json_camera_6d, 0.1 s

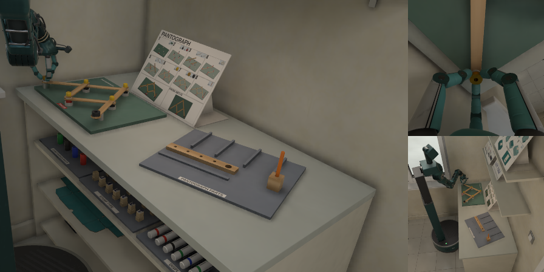R -640 -242 1611, -12 90 43, -44 34 -83, 20, tips 0 -18 152, 15 9 152, -17 10 152. Base. Camera 1393, 12 -90 -43
{"arm": {"position": [-0.640, -0.242, 1.611], "rotation": [0.889, 0.289, -0.355, -0.442, 0.338, -0.831], "gripper": 0.020, "thumb": [0.000, -0.018, 0.152], "index": [0.015, 0.009, 0.152], "middle": [-0.017, 0.010, 0.152]}, "base": [0.000, 0.000, 0.000]}

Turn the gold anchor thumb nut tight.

{"arm": {"position": [-0.640, -0.243, 1.610], "rotation": [0.632, 0.403, -0.662, -0.765, 0.192, -0.614], "gripper": 0.005, "thumb": [0.000, -0.007, 0.146], "index": [0.000, 0.001, 0.144], "middle": [-0.001, 0.001, 0.143]}, "base": [0.000, 0.000, 0.000]}
